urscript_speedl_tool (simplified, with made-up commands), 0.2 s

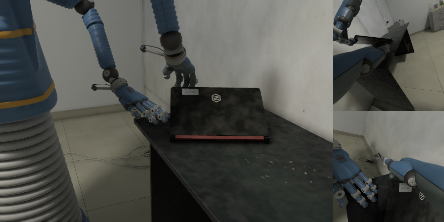R 38 455 1369, -7 100 3, 44 0 90, 0, tips 106 152 127, 41 111 158, 9 115 167, -22 110 161. L -142 632 1420, 17 95 -25, -77 29 57, 43, tips 93 -165 118, 46 -224 160, 8 -245 162, -29 -232 154. Camera 1279, 0 36 93, 100 0 0

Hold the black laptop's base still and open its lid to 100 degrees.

right: speedl(in_tool([-0.047, -0.129, -0.161, 0.00, 0.00, 0.00]), a=5)
right: rq_move(255)
right: set_thumb([0.000, 0.000, 0.000])
right: set_index([0.000, 0.000, 0.000])
right: set_middle([0.000, 0.000, 0.000])
right: set_ring([-0.001, -0.008, -0.006])
left: speedl(in_tool([-0.005, 0.002, -0.002, 0.00, 0.00, 0.00]), a=5)
left: rq_move(183)
left: set_thumb([0.000, 0.000, 0.000])
left: set_index([0.000, 0.000, 0.000])
left: set_middle([0.000, 0.000, 0.000])
left: set_ring([-0.001, 0.000, 0.005])
